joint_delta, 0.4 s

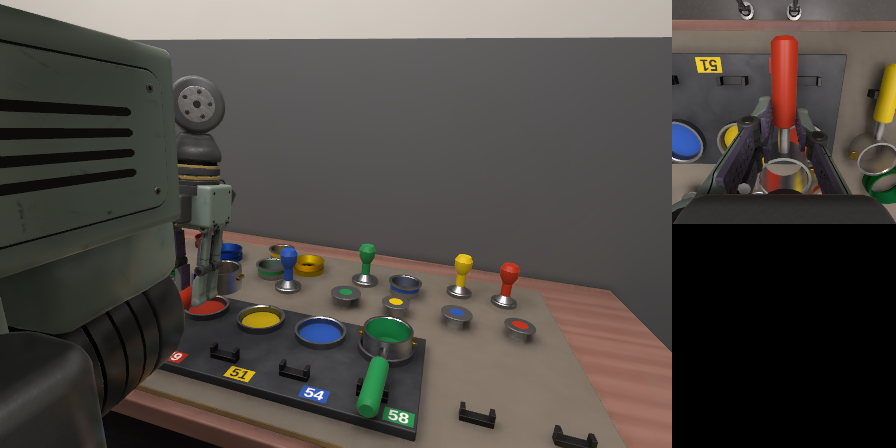R joints -93 104 64 138 57 100 -51, 467 95 100, -10 0 -100, -1 100 0, 23. Torso joints 570. Base. Camera 78 -225 336, 92 27 -27, 30 -95 6

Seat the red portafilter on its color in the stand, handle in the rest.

R445508555504545466572491 B500500500
